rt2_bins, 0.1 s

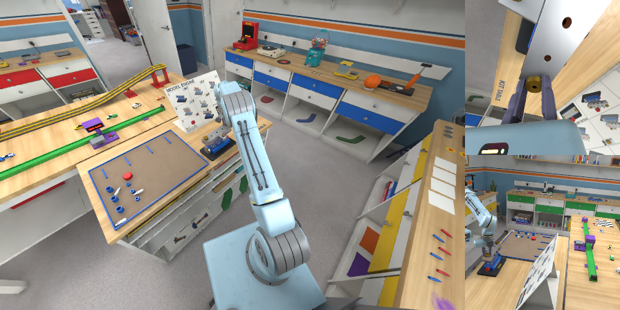R 722 -65 140, 0 0 -100, 43 90 0, 24. Base. Camera 13 157 695, 62 -24 -75, -35 -93 0

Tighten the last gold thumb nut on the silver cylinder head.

0 129 126 128 128 128 83 204 128 128 128
